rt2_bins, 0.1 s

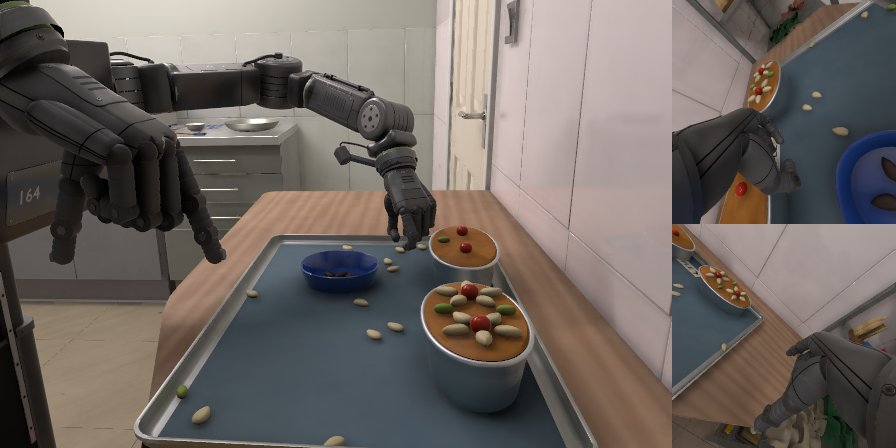R 419 -309 1166, 0 0 -100, 99 13 0, 61, tips 12 -11 103, 13 89 104, 5 36 62, -8 33 55, -18 33 50. L 550 177 1009, -2 5 -100, -49 87 5, 14, tips 14 -21 91, 14 -58 92, 5 -37 62, -8 -34 55, -18 -34 49. Base. Camera 607 -600 1273, -19 94 -28, 98 19 -2

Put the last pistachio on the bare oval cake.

0 128 128 128 128 128 128 63 128 128 128 128 128 128 128 128 128 128 128 128 128 128 128 117 114 127 129 127 114 212 128 128 128 128 128 128 128 128 128 128 128 128 129 129 129 128 128 128
